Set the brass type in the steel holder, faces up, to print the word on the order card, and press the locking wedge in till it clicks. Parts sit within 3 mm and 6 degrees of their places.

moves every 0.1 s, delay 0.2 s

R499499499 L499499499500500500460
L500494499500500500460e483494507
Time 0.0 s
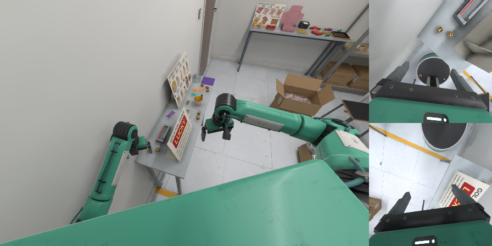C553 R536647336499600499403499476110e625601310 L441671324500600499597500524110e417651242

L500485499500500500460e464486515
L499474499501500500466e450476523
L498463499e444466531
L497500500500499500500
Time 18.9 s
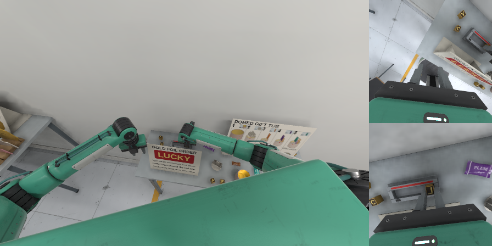C553 R505710357503599513599499485019e583635305 L443666323500600499597500524040e373617262

hold
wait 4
R501499499500500500515
hold
hold
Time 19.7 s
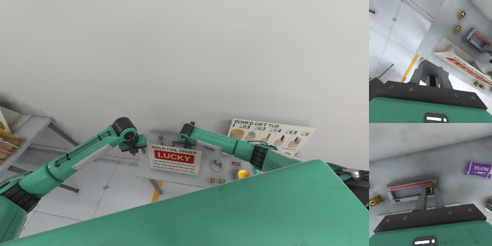C553 R505711357502599513599500485019e583635305 L443666323500600499597500524040e373617262

hold
R500495499500500500506
R500487499
R504473498500501500500
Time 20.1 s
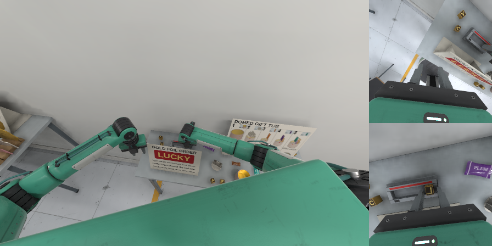C553 R505711357503599513599500485034e583635305 L443666323500600499597500524040e373617262

R511458495500502500500
R522451492499505500500
R536452487499510500500
R548460482499513499500
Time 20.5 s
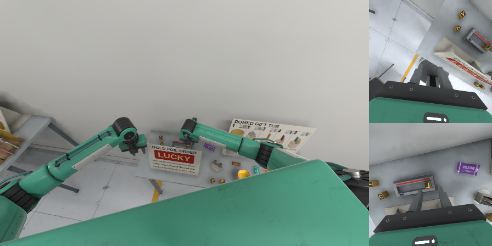C553 R507700356503599513599500483040e588633306 L443666323500600499597500524040e373617262

R555468479498514499500
R558474479498515499500
R560480479499516499500 L500499499
R562484478499517499500
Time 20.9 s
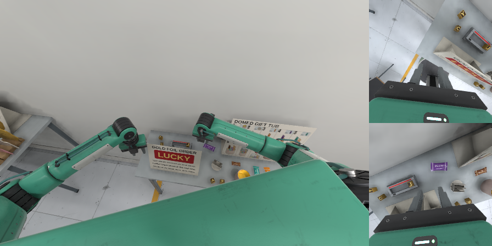C553 R529681349505599511593499464040e607627302 L443666323500600499597500524040e373617262

R563486477498517500500
R563488478498517500500
R562490479499517499500
R562491479499518499500
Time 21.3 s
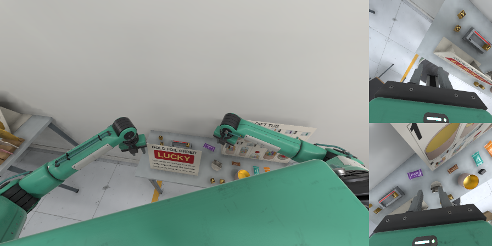C553 R553674341508599508583498444040e629616290 L442666323500600499597500524040e373617262

R562492479499518499500
R562493480499518500500
R563493481498518500500
R563494482498518499500
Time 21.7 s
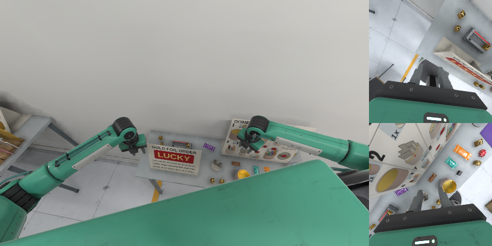C553 R580671332510599504565496424040e648593278 L442666324500600499597500524040e373617262

R562496482499518499500
R562498484499519500500e497425510
R563499486499520500500
R564500487499520501500
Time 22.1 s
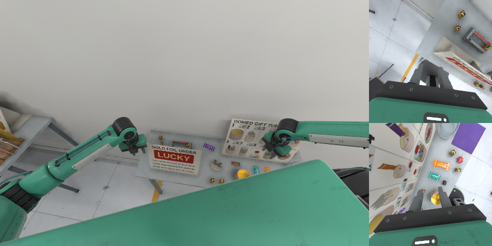C553 R611669324511599498539494408040e656556277 L442666324500600499597500524040e372617263

R564503488499520501500
R563505492499521501500
R562508495499522501500
R561510498499523501500
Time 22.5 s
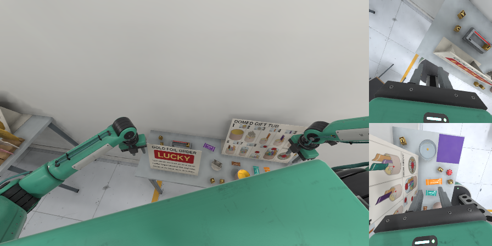C553 R640670319508599494508493401040e653535279 L442666324500600499597500524040e373617262

R560513501499524502500
R558517505499527503500
R554520511500529504500
R547525517501532505500
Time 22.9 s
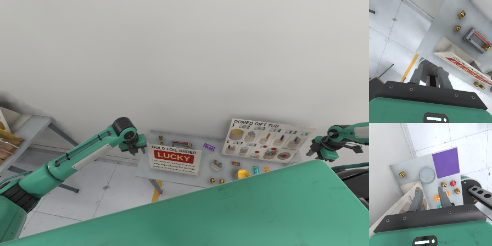C553 R667676320503599490472491404040e654540277 L442666324500600499597500524040e372617262

R537530524502536505500
R520535528503539506500
R503538532505540506500
R491537533505537504500
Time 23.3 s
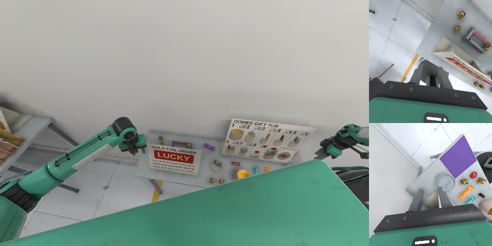C553 R686688329490599493430488430040e655565275 L442666324500600499597500524040e372617262

R484533530505531503500
R484526522504522502500
R489519512503513501500
R494511505501506500500
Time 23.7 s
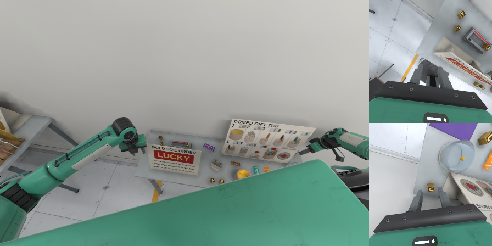C553 R684702341483598506406486468040e648591279 L442666324500600499597500524040e372617262

hold
hold
hold
R499499499
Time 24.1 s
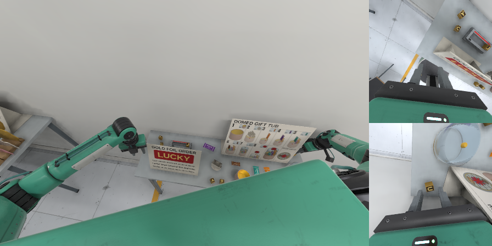C553 R681708345483598510403485480040e645597282 L442666324500600499597500524040e372617262

hold
hold
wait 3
R498497498
hold
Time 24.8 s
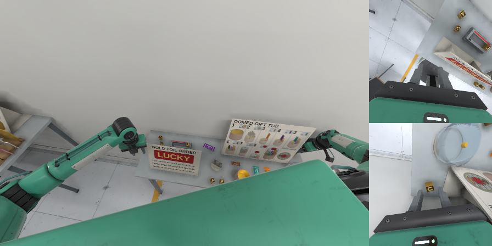C553 R681708345483598510403485480040e645597282 L442666324500600499597500524040e372617262

hold
hold
R498504499501500500500
R497509500
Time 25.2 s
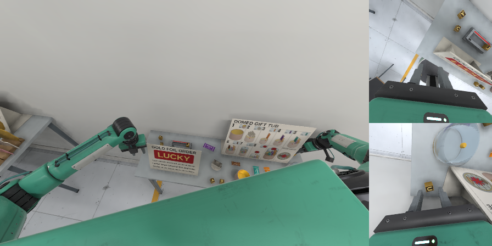C553 R681708345483598510403486480040e645596281 L442666324500600499597500524040e372617262

R497512500501500499500
R498512500501500499500
R499510500
R499507499500500500460
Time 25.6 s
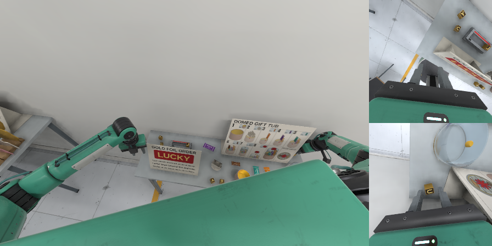C553 R681713345484598511403486480040e643600282 L442666324500600499597500524040e372617262

R499503499
hold
hold
R498499498
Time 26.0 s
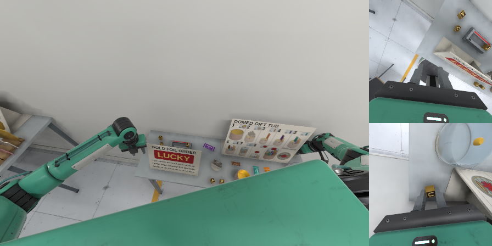C553 R681715346484598511403486480024e639605285 L442666324500600499597500524040e372617262

R498492498
R499484498
R501474496501497499500
R499468491501492499500
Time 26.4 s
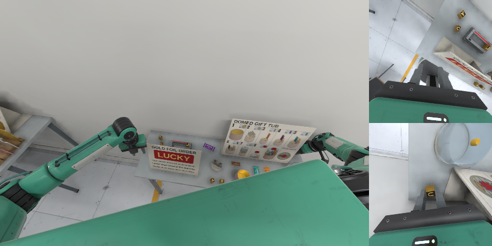C553 R680714345484598511403486480024e640603284 L442666324500600499597500524040e372617262

R499468481500480499500
R500472471499468499500
R497476466500460499500
R493478465500456499500
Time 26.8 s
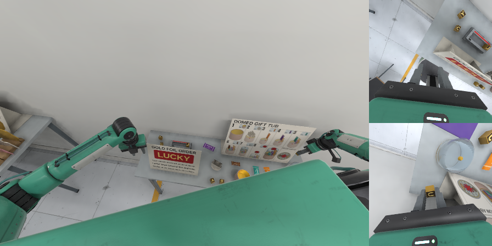C553 R681702340484598508409488459024e650588277 L442666324500600499597500524040e372617262

R488481466500455498500
R482484468501454498500
R473486472501454499500
R466487477501456500500
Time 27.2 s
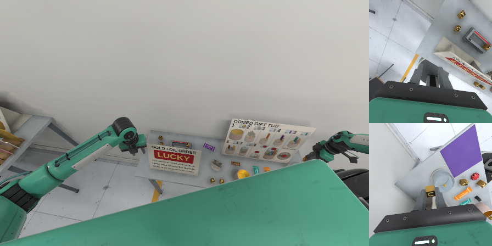C553 R677694326485599497453490412024e655571274 L442666324500600499597500524040e372617262

R458488481500458500500
R452489485501460500500
R447491490501462500500
R444493493501464500500
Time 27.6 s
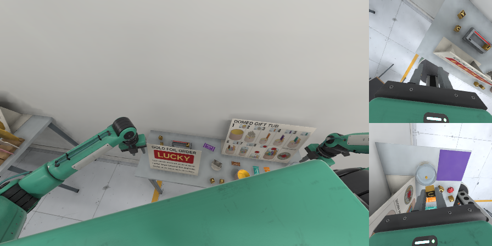C553 R661689317490599490517491402024e656555276 L442666324500600499597500524040e372617262

R442493497501466500500
R442493499501468500500
R441494501501469499500
R440495503502470499500
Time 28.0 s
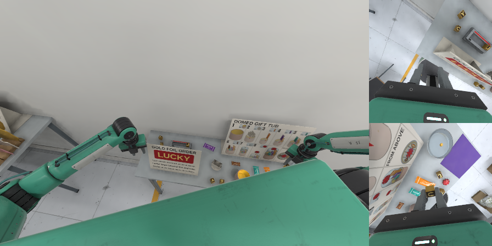C553 R637686314496599487566493425024e655550278 L442666324500600499597500524040e372617262

R440495506502470500500
R440494507502470500500
R439495508502471500500
R439496510502472500500
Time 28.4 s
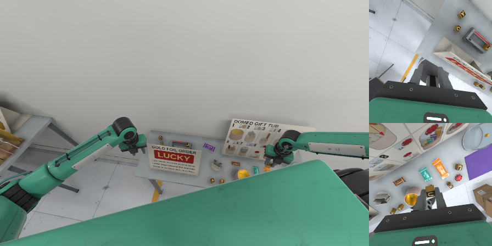C553 R611684317502599489593494463024e656561275 L442666324500600499597500524040e372617262

R439496513502472501500
R439496514502472501500e475559512
R439498515501473501500
R440498518501473501500
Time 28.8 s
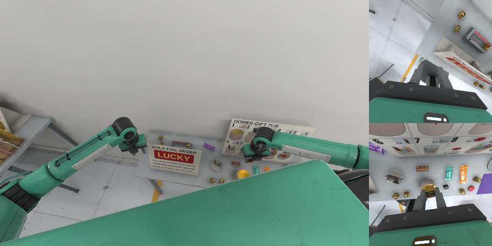C553 R584683322505600494600495505024e651588274 L442666324500600499597500524040e372617263

R441499519500474501500
R441499520500474501500
R441500522500474500500
R443501523499474500500
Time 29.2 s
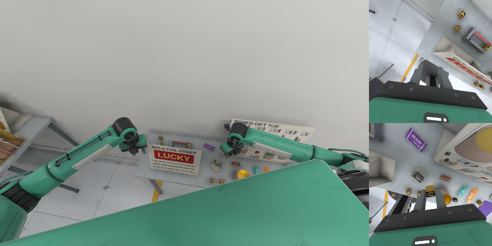C553 R558683330506600497589496545024e636610283 L442666324500600499597500524040e373617262

R443503525498474500500
R444504526498475499500
R445505527498475498500
R446508527498475499500
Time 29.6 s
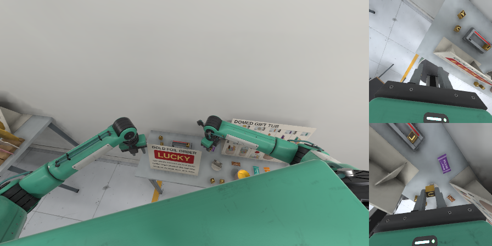C553 R533684341507600497564497576024e615623299 L442666324500600499597500524040e373617262

R448513527499476499500
R451518526499478498500
R460523522499482498500
R472526516500487499500
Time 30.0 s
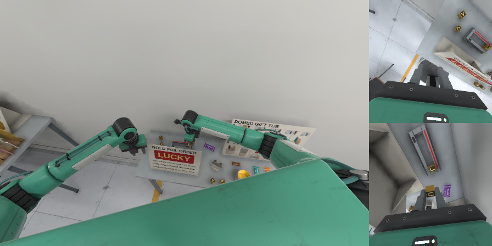C553 R509690353512599497532499595024e590626313 L443667323500600499597500524040e373617262

R485522509501493500500
R495516502500497500500
R501508499
R502502499
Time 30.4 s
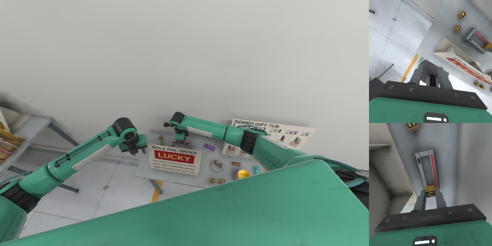C553 R499700359514599499515499599024e573626318 L443667323500600499597500524040e374617262

hold
hold
hold
hold
hold
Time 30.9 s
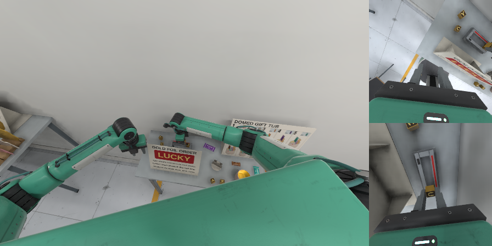C553 R499701359514599499515499599024e572626318 L443667323500600499597500524040e373617262

hold
hold
R502500499
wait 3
R502506499503500499500
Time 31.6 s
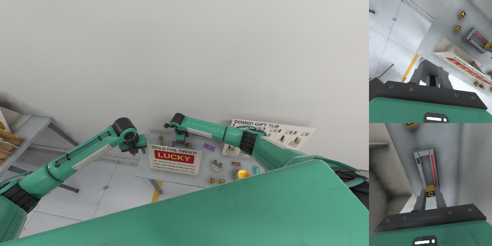C553 R499702359514599499515499599024e572626318 L443666323500600499597500524040e373617262

R503514500505499498500
R502515499
R500511499
R501510500
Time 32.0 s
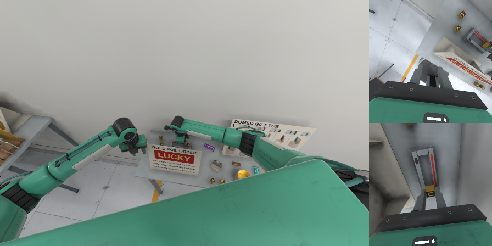C553 R500706359516599503514495599024e572627318 L443666323500600499597500524040e373617262

R501508500
R502505499
R502503499
R502502499
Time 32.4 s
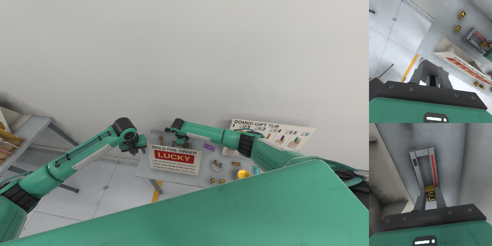C553 R500710359516599503514495599024e570628317 L443666323500600499597500524040e373617262

hold
R502500499
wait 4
R502500499500500499511 L501494500500499500500
R502499499500500499517e498503498 L501488504500497500500
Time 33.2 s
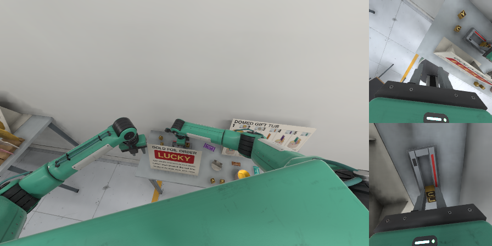C553 R500711359516599503514495599024e571629316 L443667323500600499597500524040e373617262

R501491499e500501499 L502486515499492500500
R501481498500501500500 L502488526497485499500
R506467496500504501500 L503498536496478498500
R513455492500508501500 L505509542496473498500
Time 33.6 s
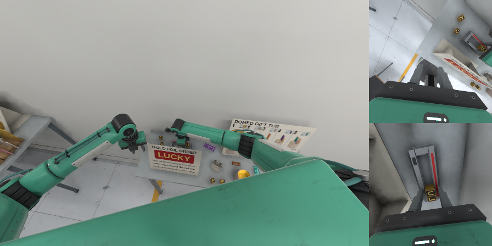C553 R501710359516599503514495599041e571629316 L443663327500600499595500530040e374616265

R527454484500516501500 L508519539496471497500
R539460477500524501500 L510528534496470496500
R547470471500530501500 L514534528496470495500
R550477470500532502500 L518537524497470495500e531514508
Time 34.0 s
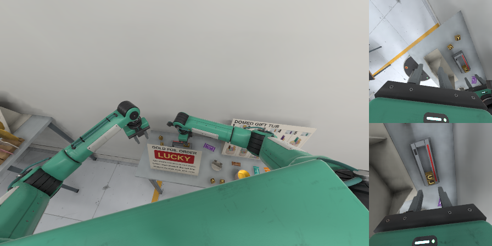C553 R504695357515599502523495597041e583626316 L444665341505600493581500559040e385619273

R552483469500533502500e550500467 L522539520498469495500e530515505
R553487469500533501500e549498464 L524539517499470494500
R553490468501534501500 L523540515499472494500
R552491469501534501500 L520540513500475495500
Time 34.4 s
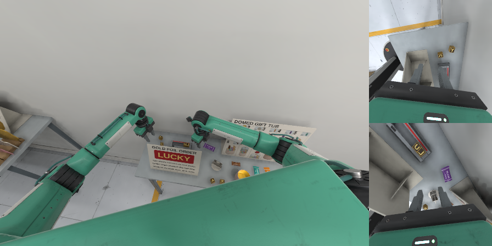C553 R525683345512599496563496578041e605625305 L450680354516598491546501589040e398625277

R553493469501534501500 L515537509501483496500
R553495469501534501500 L508532504501490498500
R552498469501533500500 L502522502
R551499469502533500500 L500514500
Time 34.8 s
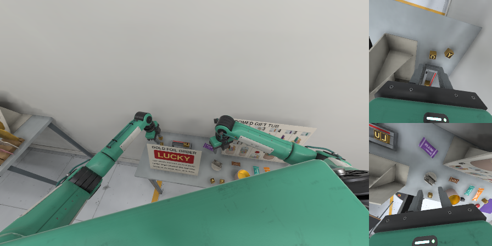C553 R550678331506600493595497530041e627619287 L460699361527596497507501600040e411631277

R551501470502533500500 L499506499501499500500
R551503471502533500500
R550505472502532500500
R548506472502531500500
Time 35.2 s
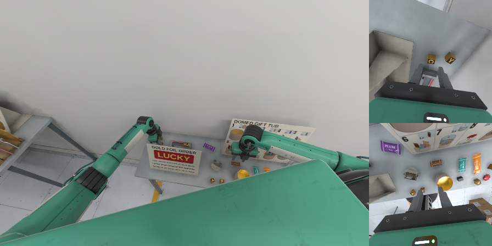C553 R571678320502600493599497486041e647600271 L461706362527596499503501600040e414633277

R549508473502531499500
R550511472502532499500
R550513472502532499500 L499500499
R550516472501532499500
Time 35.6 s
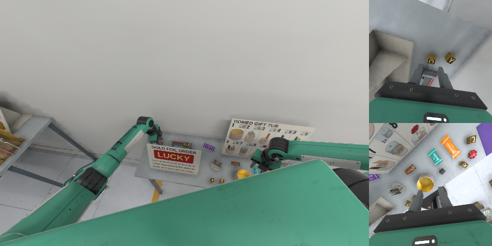C553 R596681307499600497577498436041e656565272 L461706362527596499502500600040e413633278

R549523472501531500500
R546530473502529499500
R535536478501522499500
R522538486500515499500
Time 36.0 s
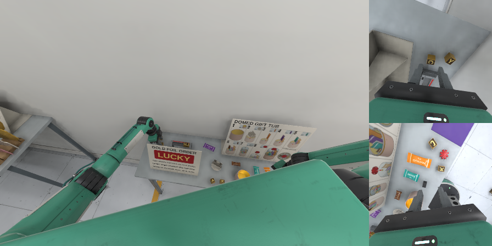C553 R618689295499600499539499408041e654549281 L461706362527596499502500600040e414633277

R511531492500508499500
R503519497
R500509499
hold
